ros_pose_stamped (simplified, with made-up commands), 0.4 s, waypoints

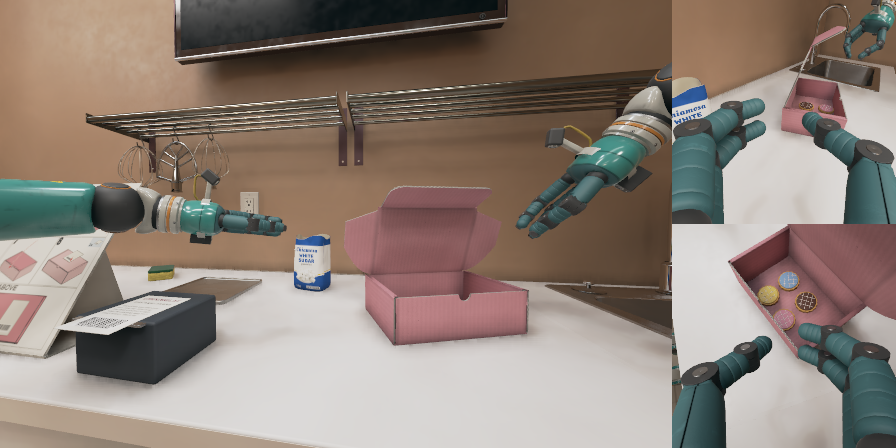R 626 -231 1094, 20 61 -77, 96 -28 3, 23, tips 0 -20 145, 12 21 146, -12 20 146. L 628 199 1090, 52 -85 -14, -85 -52 1, 34, tips 0 26 145, 12 -25 146, -12 -25 146. Base. Head 9 2. Camera 198 14 1108, 99 16 -3, 16 -99 0
right_pose: {position: {x: 0.6262, y: -0.2314, z: 1.0938}, orientation: {x: -0.749, y: -0.569, z: -0.281, w: 0.194}}
right_gripper: {position: 0.0234}
right_thumb: {thumb_x: 0.0000, thumb_y: -0.0197, thumb_z: 0.1446}
right_index: {index_x: 0.0115, index_y: 0.0211, index_z: 0.1456}
right_middle: {middle_x: -0.0115, middle_y: 0.0205, middle_z: 0.1458}
left_pose: {position: {x: 0.6279, y: 0.1992, z: 1.0903}, orientation: {x: 0.658, y: -0.367, z: 0.572, w: 0.324}}
left_gripper: {position: 0.0336}
left_thumb: {thumb_x: 0.0000, thumb_y: 0.0256, thumb_z: 0.1450}
left_index: {index_x: 0.0115, index_y: -0.0255, index_z: 0.1463}
left_middle: {middle_x: -0.0115, middle_y: -0.0247, middle_z: 0.1463}
base: {forward: 0.0000, left: 0.0000, turn_left: 0.000}
head: {pan: 0.162, tilt: 0.027}

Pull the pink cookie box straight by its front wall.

right_pose: {position: {x: 0.6180, y: -0.2022, z: 1.0628}, orientation: {x: -0.672, y: -0.705, z: -0.223, w: 0.036}}
right_gripper: {position: 0.0298}
right_thumb: {thumb_x: 0.0000, thumb_y: -0.0242, thumb_z: 0.1453}
right_index: {index_x: 0.0115, index_y: 0.0228, index_z: 0.1465}
right_middle: {middle_x: -0.0115, middle_y: 0.0230, middle_z: 0.1466}
left_pose: {position: {x: 0.6279, y: 0.1995, z: 1.0904}, orientation: {x: 0.659, y: -0.366, z: 0.571, w: 0.324}}
left_gripper: {position: 0.0340}
left_thumb: {thumb_x: 0.0000, thumb_y: 0.0258, thumb_z: 0.1451}
base: {forward: -0.0001, left: -0.0001, turn_left: 0.000}
head: {pan: 0.160, tilt: 0.028}
